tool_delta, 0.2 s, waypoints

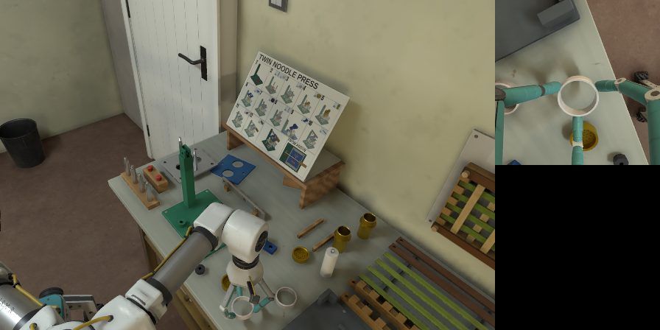R 23 882 485, 0 100 0, -96 0 26, 52, tips 0 -32 199, 29 17 199, -27 16 199. Base. Camera 929, 3 64 77, 100 -4 0

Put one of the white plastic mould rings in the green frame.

R444597482499500491485t500513497i483490495m518489495 B500500500
